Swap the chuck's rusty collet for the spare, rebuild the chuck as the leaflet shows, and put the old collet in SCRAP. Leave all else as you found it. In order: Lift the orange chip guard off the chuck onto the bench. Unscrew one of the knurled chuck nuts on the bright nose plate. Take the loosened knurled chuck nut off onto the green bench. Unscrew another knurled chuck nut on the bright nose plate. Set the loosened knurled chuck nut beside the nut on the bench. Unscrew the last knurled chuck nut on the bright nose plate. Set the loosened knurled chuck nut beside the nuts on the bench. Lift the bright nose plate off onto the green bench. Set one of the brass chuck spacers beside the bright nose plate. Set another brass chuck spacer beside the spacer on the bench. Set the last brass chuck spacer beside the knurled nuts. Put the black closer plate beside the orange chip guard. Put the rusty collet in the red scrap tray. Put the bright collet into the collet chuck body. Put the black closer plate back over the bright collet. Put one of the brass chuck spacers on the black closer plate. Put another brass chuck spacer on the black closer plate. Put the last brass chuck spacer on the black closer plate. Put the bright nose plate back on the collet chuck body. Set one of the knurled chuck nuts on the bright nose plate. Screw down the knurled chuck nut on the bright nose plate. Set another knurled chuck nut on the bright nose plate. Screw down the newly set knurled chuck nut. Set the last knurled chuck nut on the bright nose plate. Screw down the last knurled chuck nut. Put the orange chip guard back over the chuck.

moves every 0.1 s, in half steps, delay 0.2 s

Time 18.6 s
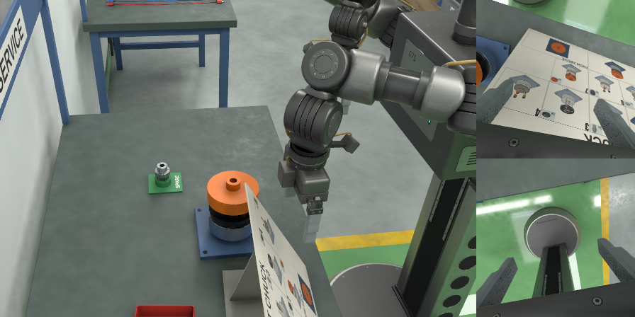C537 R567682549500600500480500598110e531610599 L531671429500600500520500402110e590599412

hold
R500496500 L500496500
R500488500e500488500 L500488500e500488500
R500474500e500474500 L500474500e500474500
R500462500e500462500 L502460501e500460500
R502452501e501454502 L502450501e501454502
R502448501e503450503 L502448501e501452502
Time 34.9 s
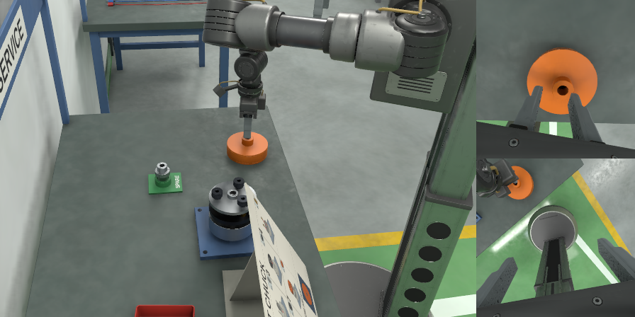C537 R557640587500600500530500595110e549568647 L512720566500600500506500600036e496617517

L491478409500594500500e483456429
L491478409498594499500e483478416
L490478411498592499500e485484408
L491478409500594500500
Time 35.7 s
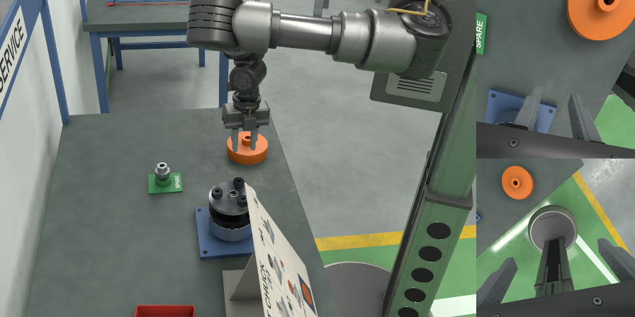C537 R557640587500600500530500595110e549568648 L508708529499600500599501514036e490603486

L491478409500594500500e519498389
L491478409498594499500
L493480410498594499500e530498392
L492484420500584500500e534504399
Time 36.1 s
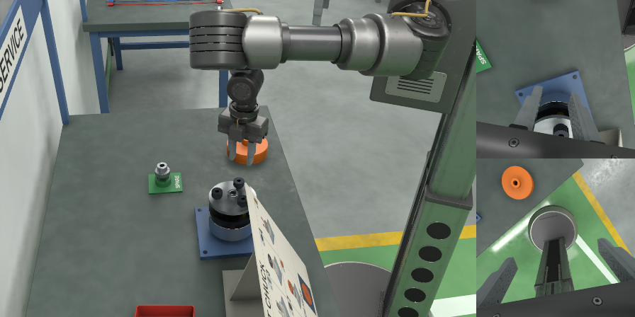C537 R557640587500600500530500595110e549568648 L506705513499600501591501458036e492602464

L493494437500570500500e530510426
L495502460498548499500
L498502481498524499500
hold
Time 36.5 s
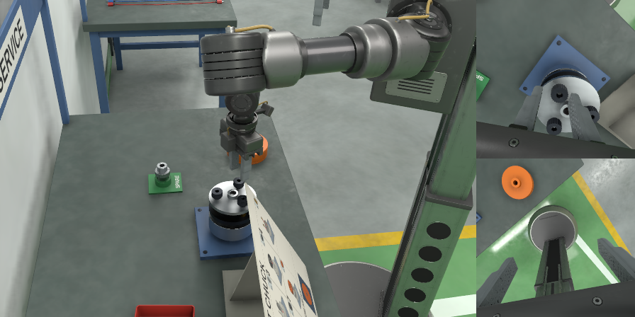C537 R557640586500600500530500595110e549568648 L505702497500600501553501415036e499602444

hold
hold
L502514501500510500500
L501526503500518500500
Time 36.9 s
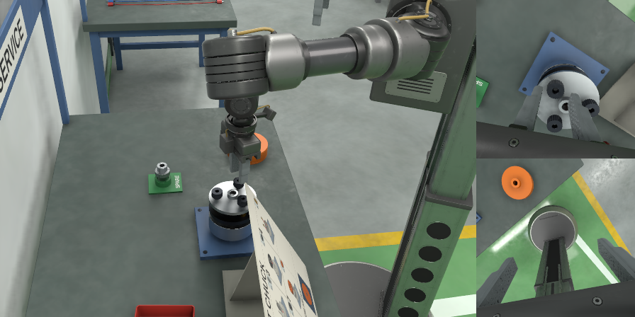C537 R557640587500600500530500595110e549568648 L505702495500600500544500410036e500602442

L501528503500516500500
L502518501
L500508500
hold
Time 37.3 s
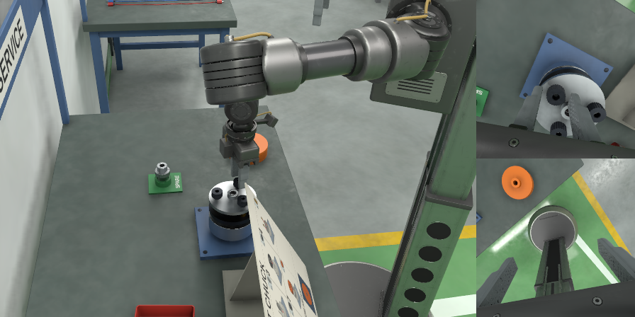C537 R557640587500600500530500595110e549568648 L505706495500600500536500407036e499605443

hold
L503500499500500500464
hold
hold
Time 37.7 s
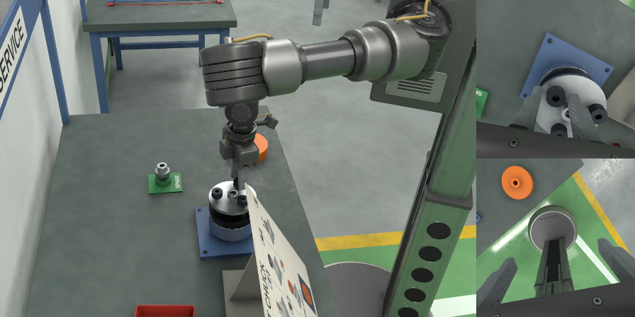C537 R557640587500600500530500595110e549568648 L505707495500600500536500407036e499606443

hold
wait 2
L499500502500482500500
L499500502500458500500
L500500500500422500500
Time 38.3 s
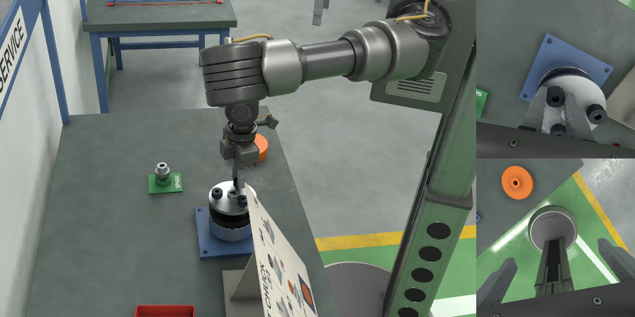C537 R557640587500600500530500595110e549568648 L505707495500600500535500407024e499606443

L500500500500392500500e501500498
L500500500500376500500
L500500500499374502500
L500500500499374502500e499504502
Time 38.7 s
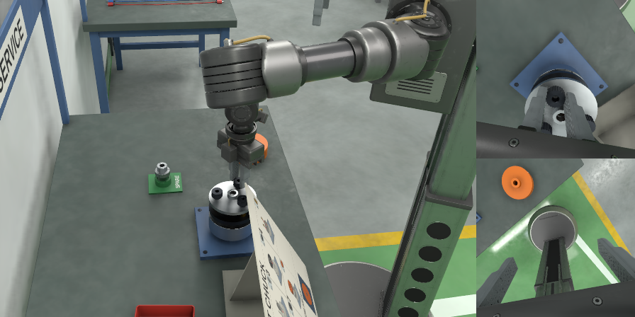C537 R557640587500600500530500595110e549568648 L505707495500600500574500432024e499606443

L500500500500374500500
L500500500500374500500e501500498
L500500500500374500500
L502500501500374500500
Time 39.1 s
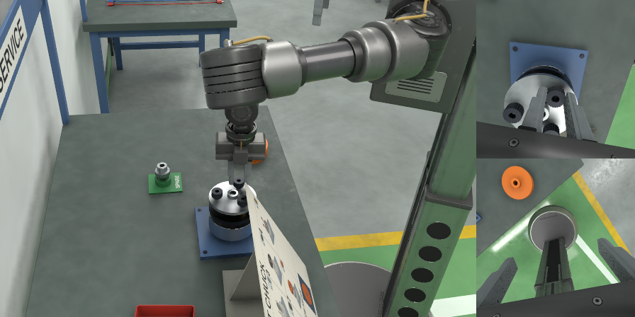C537 R557640587500600500530500595110e549568648 L505707495500600500599500512024e499607443

Re501500498 L502500501500374500500e499502502
L502500501500374500500
L502500501500374500500
Re501500498 L502500501500376500500e500502500
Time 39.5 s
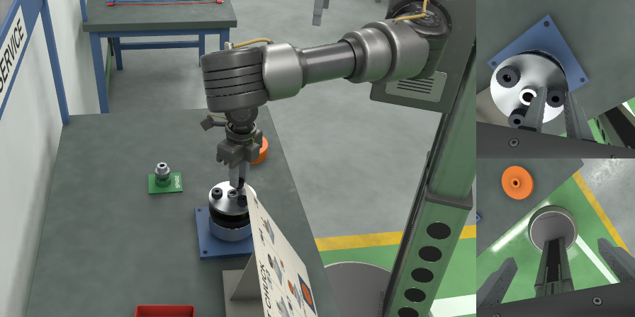C537 R557640587500600500530500595110e549568647 L505707495500600500554500584024e499608442

L502500501500374500500
L502500501500374500500
L502500501500374500500
L502500501500374500500e499502502
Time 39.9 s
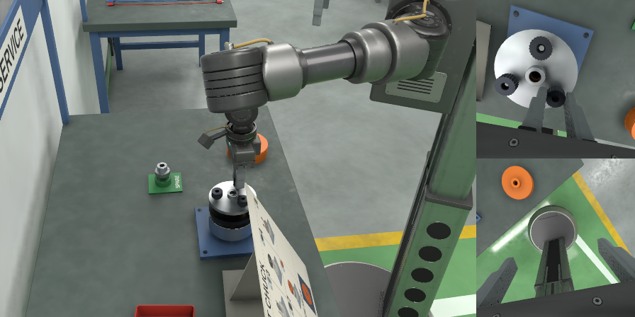C537 R557640587500600500530500595110e549568647 L505707495500600500471500596024e499608442

L502500501500376500500
L501500503500374500500
Re502500501 L501500503500374500500e500502500
L501500503500372500500
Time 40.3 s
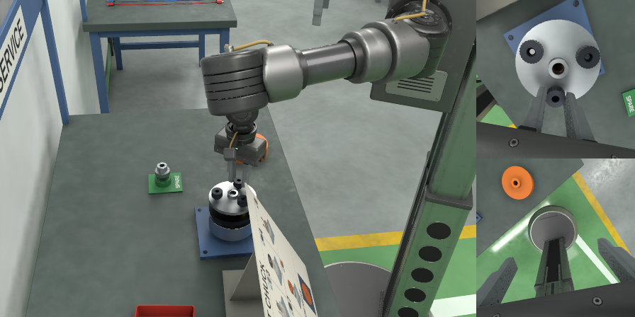C537 R557640587500600500530500595110e548568647 L505707495500600500409500540024e499609442

L501500503500374500500
Re502500501 L501500503500374500500e502502496
L501500503502382501514
L501500503500424500509
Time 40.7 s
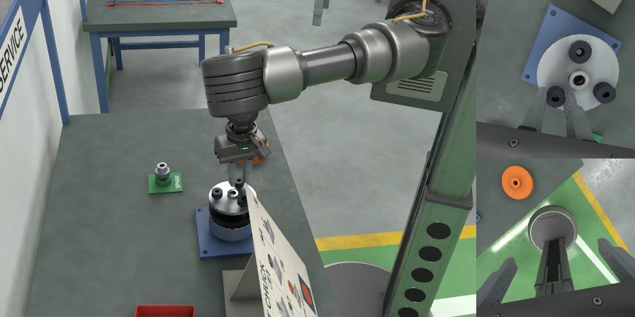C537 R557640587500600500530500595110e549568647 L505707495500600500410500456024e500610442

L499500502500478500500
L499500502500546500500
L500500500502596501500e501494498
L500500500500622500500
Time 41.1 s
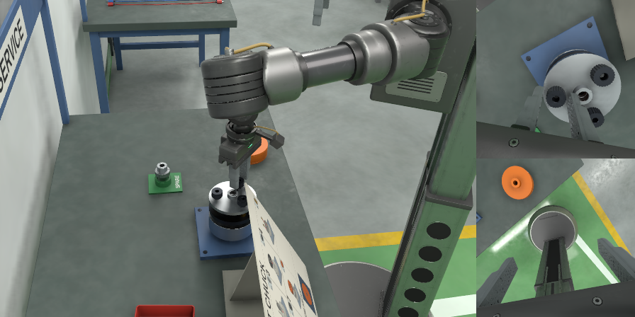C537 R557640587500600500530500595110e549568648 L505707495500600500446500416033e499610442

L500500500500628500500
L500500500500630500500
L501500498500630500500e500496500
L501500498500628500500
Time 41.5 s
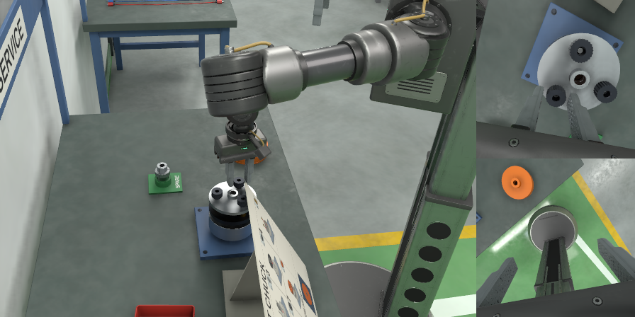C537 R557640587500600500530500595110e549568648 L505707495500600500403500476033e499609442

L500500500500628500500
L499500502500628500500e497494505
L500500500500628500500
L500498500500628500500
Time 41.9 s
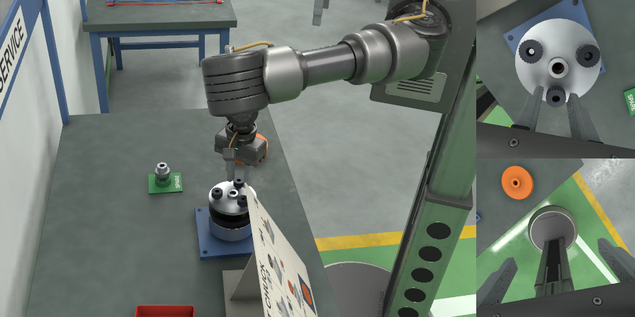C537 R557640587500600500530500595110e549568648 L505707495500600500421500561033e500609442

L502500501500630500500e498496504
L502500501500628500500
L500500500500630500500
L500500500500630500500e498494504
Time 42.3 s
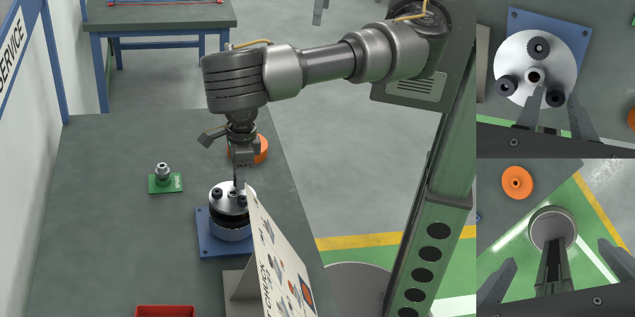C537 R557640587500600500530500595110e549568648 L505707495500600500497500600033e499608442

L500500500500628500500
L500500500500628500500
L500500500500628500500
L500500500500628500500e500496500
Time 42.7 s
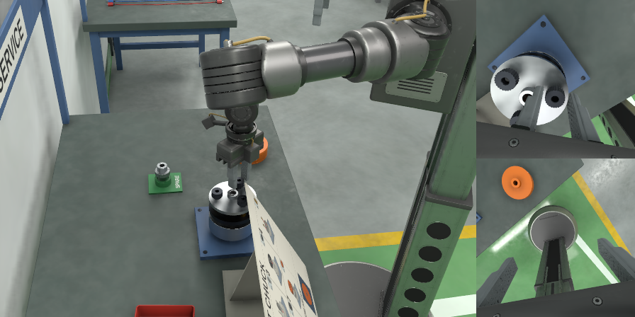C537 R557640587500600500530500595110e549568648 L505707495500600499576500565033e499607443

L500500500500630500500
L500500500500630500500e499490502
L500498500501628498500
L500500500501628498500
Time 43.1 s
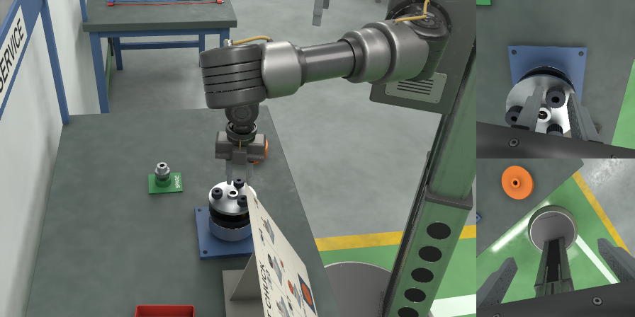C537 R557640587500600500530500595110e549568648 L505707495500600499598500482033e499607443

L501500498500620500484
L500500500500578500500
L500500500500522500500
L502500501500454500500e499496502
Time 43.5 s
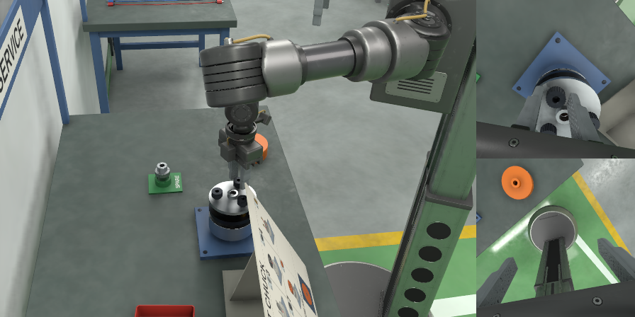C537 R557640587500600500530500595110e549568648 L505707495500600500558500418033e499606443

L502500501500404500500
L502500501500378500500
L502500501500370500500e500502500
L502500501500370500500
